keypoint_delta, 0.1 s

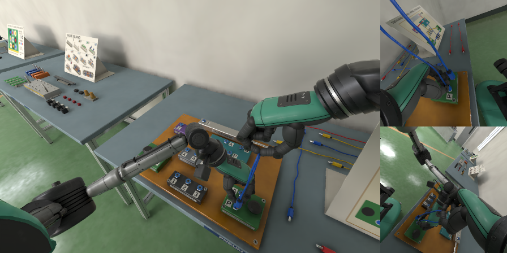R 123 249 201, -5 100 1, -90 -5 44, 0, tips 18 39 107, 19 52 108, 6 45 63, -10 43 56, -22 42 51. L 117 451 204, 4 96 -26, -99 7 10, 0, tips 16 -40 124, 24 -54 126, 7 -56 126, -10 -41 59, -22 -40 54. Base. Head 18 36. Camera 1336, -2 66 75, 100 3 0

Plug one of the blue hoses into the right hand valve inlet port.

R500500500t501508495i501494496m500500500r500500500l501500500 L499503500500501500500501500t501484494i498508497m499512495r500499497l500499498 B500500500
